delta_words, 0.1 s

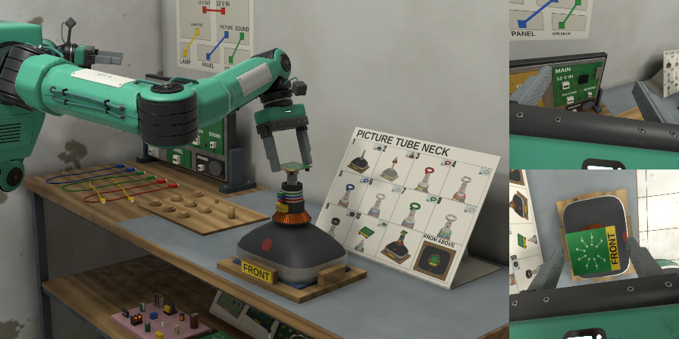R 79 387 1571, 22 94 -27, -74 -2 -67, 84. L -402 239 2256, 99 10 13, 13 2 -99, 110. Base. Camera 637, 0 25 97, 100 0 0

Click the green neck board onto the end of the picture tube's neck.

R right 0 tipaway 0 L right 0 tipaway 0 B500500500
